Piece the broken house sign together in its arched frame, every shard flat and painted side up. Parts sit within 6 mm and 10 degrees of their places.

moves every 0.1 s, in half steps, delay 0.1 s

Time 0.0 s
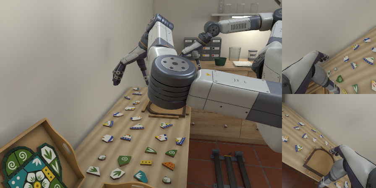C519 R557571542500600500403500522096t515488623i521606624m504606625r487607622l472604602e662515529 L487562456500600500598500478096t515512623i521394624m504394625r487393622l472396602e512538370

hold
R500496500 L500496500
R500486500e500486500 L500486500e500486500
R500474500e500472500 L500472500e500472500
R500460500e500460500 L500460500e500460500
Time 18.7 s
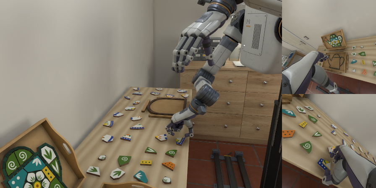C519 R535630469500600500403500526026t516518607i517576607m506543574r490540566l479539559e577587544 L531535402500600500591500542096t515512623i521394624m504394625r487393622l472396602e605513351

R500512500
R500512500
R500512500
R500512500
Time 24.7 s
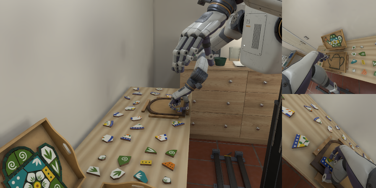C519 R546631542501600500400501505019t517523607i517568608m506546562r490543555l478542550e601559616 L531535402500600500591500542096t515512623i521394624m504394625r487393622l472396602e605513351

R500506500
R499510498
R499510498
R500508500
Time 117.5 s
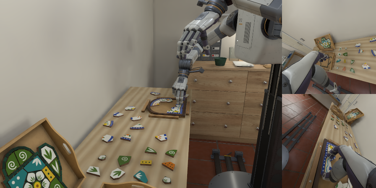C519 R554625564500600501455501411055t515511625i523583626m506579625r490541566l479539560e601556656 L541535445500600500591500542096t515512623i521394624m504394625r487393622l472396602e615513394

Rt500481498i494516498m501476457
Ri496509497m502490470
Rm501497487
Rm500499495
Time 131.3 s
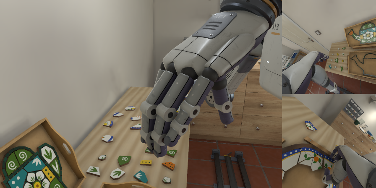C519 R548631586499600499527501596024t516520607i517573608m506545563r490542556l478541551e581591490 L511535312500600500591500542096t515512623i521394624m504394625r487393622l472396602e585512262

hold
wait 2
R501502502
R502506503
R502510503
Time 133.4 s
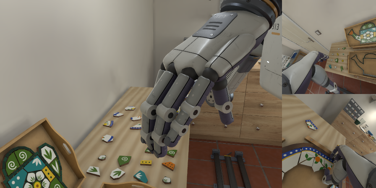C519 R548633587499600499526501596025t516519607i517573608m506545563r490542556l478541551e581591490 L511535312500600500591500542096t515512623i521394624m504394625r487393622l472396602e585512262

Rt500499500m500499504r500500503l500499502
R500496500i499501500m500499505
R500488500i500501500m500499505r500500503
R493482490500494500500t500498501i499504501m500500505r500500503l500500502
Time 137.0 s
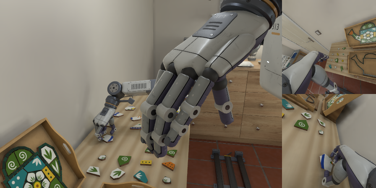C519 R454635479501600501440501420032t516515608i516579609m506543574r490541566l478539560e542570482 L511535312500600500591500542096t515512623i521394624m504394625r487393622l472396602e585512262

R500506500
hold
hold
Rt501504499i501494499
Rt501507500i500499500
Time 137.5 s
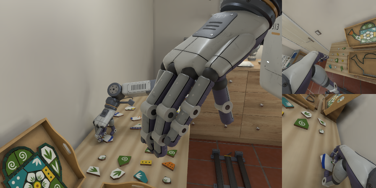C519 R454636479501600501440501420032t516515608i516579609m506543574r490541566l478539560e542569482 L511535312500600500591500542096t515512623i521394624m504394625r487393622l472396602e585512262

Rt500504499i500496499m500500499r500500499l501500499
Rt499498500m500500501r500500501l501500500
Rt499500500i501493498m500500499r500500499l501500499
Rt500501500m500500498r500500498l500500498
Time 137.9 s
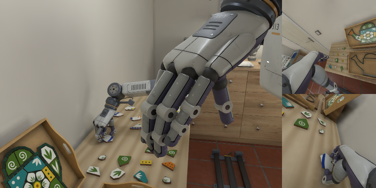C519 R454636479501600501440501420027t516518607i516576608m506543573r490541565l479539559e542569482 L511535312500600500591500542096t515512623i521394624m504394625r487393622l472396602e585512262

Rt501503499i501496499m500500497r500500497
Rt501505498i501496499m500500497r500500497l500500498
Rl500501498
Ri500495499m500500498
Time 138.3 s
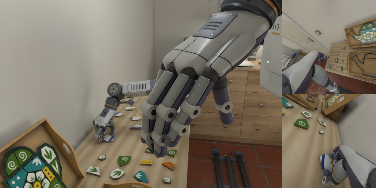C519 R454636479501600501440501420026t516517607i517574608m506543571r490541563l479539557e542569482 L511535312500600500591500542096t515512623i521394624m504394625r487393622l472396602e585512262

Rt500505499r500501499
hold
R500500500t500506498i501493498m500501498r500501498l501500498
R500494500
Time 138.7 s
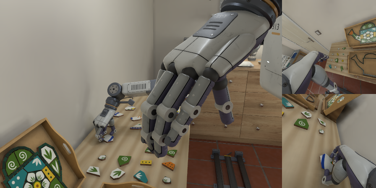C519 R454636479501600501440501420026t517518607i516574608m506543569r490541562l478540556e542569482 L511535312500600500591500542096t515512623i521394624m504394625r487393622l472396602e585512262

R500486500t500508498i501492498m500500497r500501497
R500476500i502491498m500500498l500501498
R507472510500506500500t500508498i502490497m500500497r500501498
R520476525500514500500
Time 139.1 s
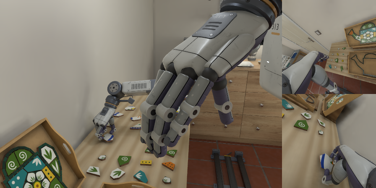C519 R454633479501600501440501420026t517518607i516574608m506544566r490542559l479540554e543570482 L511535312500600500591500542096t515512623i521394624m504394625r487393622l472396602e585512262

R544484547500528500500t500510497i501489496m500501498r500501498l500501499
R569490571498542501500e597566528
R586496591500552500500e613566529
R589498596500556500500e610554526
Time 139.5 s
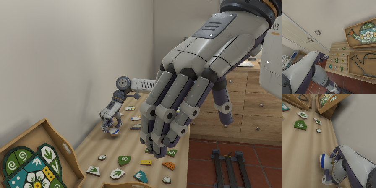C519 R462630488500600501426501433026t517518607i516574608m506545564r490543557l478542552e556580487 L511535312500600500591500542096t515512623i521394624m504394625r487393622l472396602e585512262

R589498596500556500500e605542522
R589500596500556500500e599532514
R588500594500556500500e591526506
R589500596500556500500e582520500
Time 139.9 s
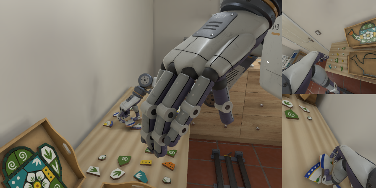C519 R481629508500600500405500467026t517518607i516574608m506545564r490543557l478542552e578590491 L511535312500600500591500542096t515512623i521394624m504394625r487393622l472396602e585512262

R588500594500556500500e574516496
R591502595500556497500e566514492
R591502595500556497500e556512489
R591500597500556500500
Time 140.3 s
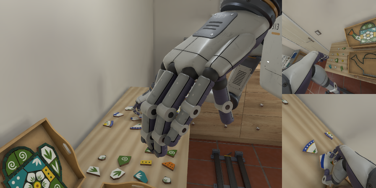C519 R499629528500600500400500507026t517518607i516574608m506545564r490543557l478542552e594593491 L511535312500600500591500542096t515512623i521394624m504394625r487393622l472396602e585512262

R589500596500556500500
R588500594502556499500
R589500596502558499500
R589502596502556499500
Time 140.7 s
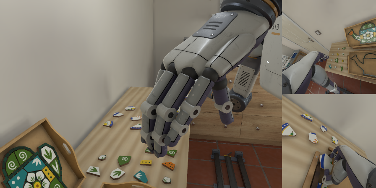C519 R518629548500600500411500546026t517518607i516574608m506545564r490543557l478542552e603595488 L511535312500600500591500542096t515512623i521394624m504394625r487393622l472396602e585512262

R588504594499556498500
R589504596499556498500
R577506582502548499500
R556508560502536499500
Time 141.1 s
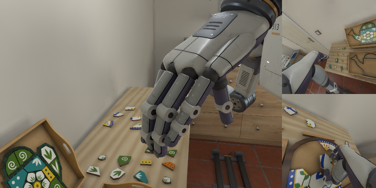C519 R537629567500600499437501577026t517518607i516574608m506545564r490543557l478542552e606595488 L511535312500600500591500542096t515512623i521394624m504394625r487393622l472396602e585512262

R530508535502522499500
R511504515
hold
hold
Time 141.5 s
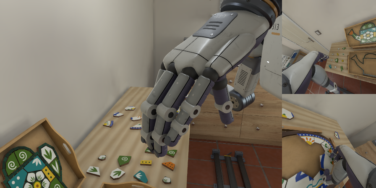C519 R545631576500600500452500588026t517518607i516574608m506545564r490543557l478542552e605594489 L511535312500600500591500542096t515512623i521394624m504394625r487393622l472396602e585512262

hold
hold
R500502500500494500500
R501504502500490500500
R501506502500492500500
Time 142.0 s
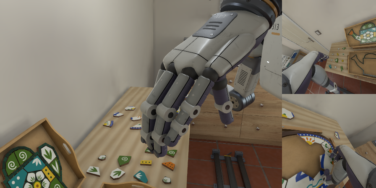C519 R545631576500600500450500587026t517518607i516574608m506545564r490543557l478542552e605594490 L511535312500600500591500542096t515512623i521394624m504394625r487393622l472396602e585512262

R501508502500496500500
R500506500
R501506502
hold
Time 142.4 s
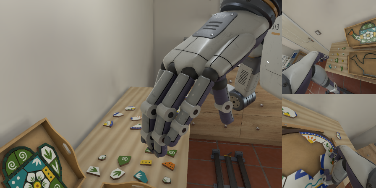C519 R545632577500600500447500585026t517518607i516574608m506545564r490543557l478542552e606594490 L511535312500600500591500542096t515512623i521394624m504394625r487393622l472396602e585512262

R504502502
R504500502
hold
hold
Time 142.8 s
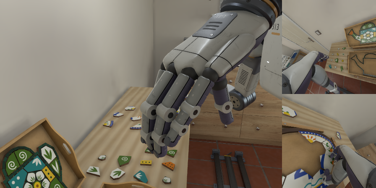C519 R546633577500600500447500585026t517518607i516574608m506545564r490543557l478542552e606594490 L511535312500600500591500542096t515512623i521394624m504394625r487393622l472396602e585512262

hold
Rt500505498i501494498
Rt500500499i500499500
Rt500498500i500502500
Rt499497501i500503500
hold
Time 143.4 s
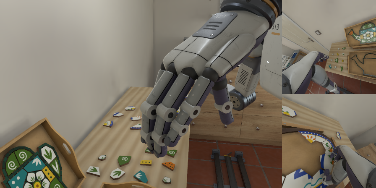C519 R546633577500600500447500585027t517518607i516574608m506545564r490543557l478542552e606594490 L511535312500600500591500542096t515512623i521394624m504394625r487393622l472396602e585512262

Rt500499500
hold
hold
R500496500
R500488500
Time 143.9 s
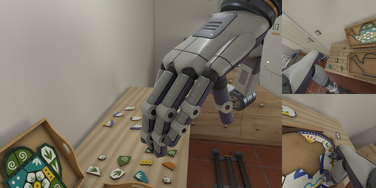C519 R546633577500600500447500585030t516516607i516577608m506545564r490543557l478542552e606594490 L511535312500600500591500542096t515512623i521394624m504394625r487393622l472396602e585512262

R491482494500498500500t499499501i499503501m500499503r500499502l500499502
R475484483500494500500m500499506r500498506l500498503
R449490468500488500500i499502501m500498507r500499504l501497504
R422496448499484498500m500500506r500500504l501498503e465506486
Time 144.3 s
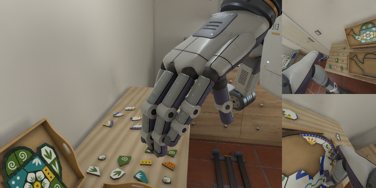C519 R544630576500600500446500584032t516515608i516579609m506544566r490542559l478541553e606594491 L511535312500600500591500542096t515512623i521394624m504394625r487393622l472396602e585512262

R403498435500480500500m500500505r500500502l500500502e455506483
R395498430500478500500l500500502e454504484
R398500431500476500500r500500502e453502487
R396500432498476501500l500500502
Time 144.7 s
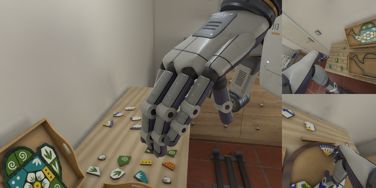C519 R526629563501600500435500576032t516515608i515580609m506544573r490541563l478539557e598595488 L511535312500600500591500542096t515512623i521394624m504394625r487393622l472396602e585512262

R398500431498478501500r500500502
R398498431500478500500l501500502
R395500430500476500500r500499501l501500501
R396500432500478500500
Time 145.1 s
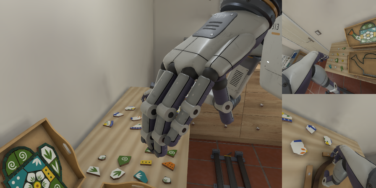C519 R504629549501600500423501564032t516515608i515580609m506544574r490541565l478539559e587594485 L511535312500600500591500542096t515512623i521394624m504394625r487393622l472396602e585512262

R398500431498478501500r500499501
R398500431500478503500
R398500431501476502500
R398500431500478500500
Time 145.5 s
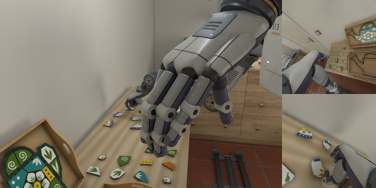C519 R483629535501600500414501551032t516515608i515580609m506544574r490540566l479539559e574591483 L511535312500600500591500542096t515512623i521394624m504394625r487393622l472396602e585512262

R398502431500478500500
R396506432498478501500
R413510442498480501500
R437514457501486502500
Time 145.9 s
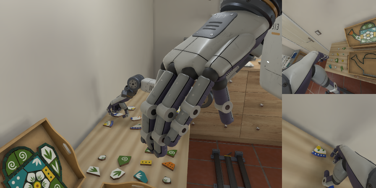C519 R461630520501600500407501536032t516515608i515580609m506544574r490540566l479539559e559585481 L511535312500600500591500542096t515512623i521394624m504394625r487393622l472396602e585512262

R464514474501492502500
R485506489
hold
hold
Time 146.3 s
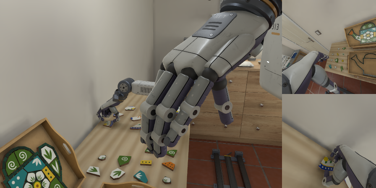C519 R452632514501600500404501530032t516515608i515580609m506544574r490540566l479539559e552580480 L511535312500600500591500542096t515512623i521394624m504394625r487393622l472396602e585512262

hold
hold
Re508498524
Re515494544
Re516490550
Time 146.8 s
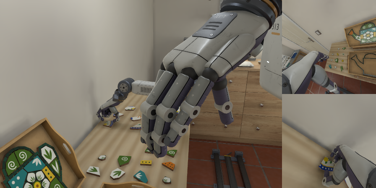C519 R452632514500600500405500530032t516515608i515580609m506544574r490540566l479539559e552580481 L511535312500600500591500542096t515512623i521394624m504394625r487393622l472396602e585512262

Re513488545
Re510486545
Re507482544
Re506480542
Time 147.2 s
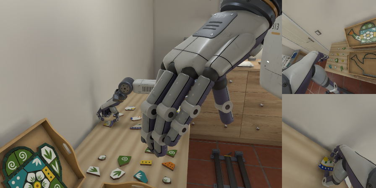C519 R452632514501600500405501530032t516515608i515580609m506544574r490540566l479539559e555577491 L511535312500600500591500542096t515512623i521394624m504394625r487393622l472396602e585512262

Re505478541
R500500500e503478535
Re501486522
hold
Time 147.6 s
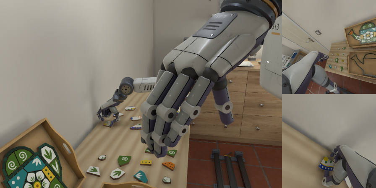C519 R452632514501600500405500530032t516515608i515580609m506544574r490540566l479539559e557573499 L511535312500600500591500542096t515512623i521394624m504394625r487393622l472396602e585512262

hold
hold
hold
R500512500
R500524500
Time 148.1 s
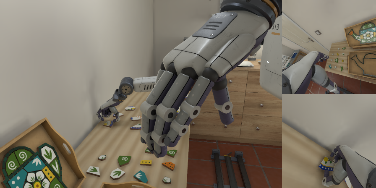C519 R452632514501600500405500530032t516515608i515580609m506544574r490540566l479539559e557573500 L511535312500600500591500542096t515512623i521394624m504394625r487393622l472396602e585512262

R500522500
R499514498
hold
R500502500
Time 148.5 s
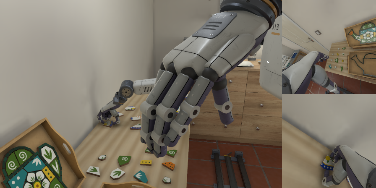C519 R452636514501600500405501530032t516515608i515580609m506544574r490540566l479539559e556573499 L511535312500600500591500542096t515512623i521394624m504394625r487393622l472396602e585512262

hold
Rt502511498i502488498
hold
hold
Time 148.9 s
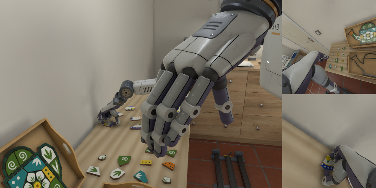C519 R452636514500600500405500530026t516519608i516575609m506544574r490540566l479539559e556573499 L511535312500600500591500542096t515512623i521394624m504394625r487393622l472396602e585512262

Rt500501498i500500498
Rt499503498i500498498m500500498r500500498l500500499
Rm500500497r500500497l500500497
Rt500505499i501495499
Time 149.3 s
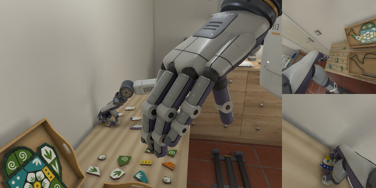C519 R452636514500600500405500530025t516519606i516575607m506544573r490540565l479539559e556573499 L511535312500600500591500542096t515512623i521394624m504394625r487393622l472396602e585512262

Rt501506499m500500497r500500497
Rt501507499i501494499m500500497r500500497l500501498
Ri501493498m500500497l501501498
Rt500508498i501492498m500500497r500500497l501501498
Rm500500497r500501498l500501498
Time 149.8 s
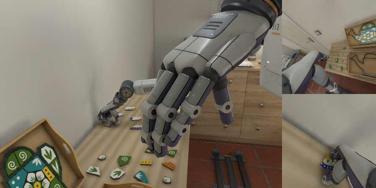C519 R452636514500600500405500530025t516519607i516575608m506544569r490540561l479540555e556573499 L511535312500600500591500542096t515512623i521394624m504394625r487393622l472396602e585512262

R500496500t500509497i501491497m500500497r500501498l500500498
R500490500
R498480501t501510498i502490497m500501498r499501498l500501498
R501474502500502500500
